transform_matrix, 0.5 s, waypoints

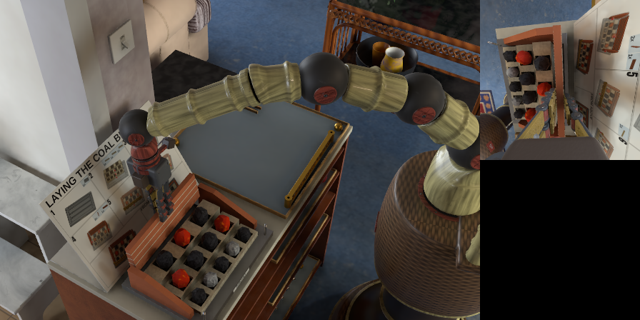R 745 272 151, -11 1 -99, 96 -25 -11, 15. Base. Camera 297 1135 1369, 18 -65 -73, -96 -28 1
matrix: 0.247 0.962 -0.114 0.745 0.969 -0.247 0.013 0.272 -0.015 -0.113 -0.993 0.151; gripper: 0.015
base: 0.000 0.000 0.000

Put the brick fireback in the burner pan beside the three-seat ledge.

matrix: 0.247 0.963 -0.108 0.744 0.969 -0.247 0.015 0.270 -0.012 -0.108 -0.994 0.120; gripper: 0.000
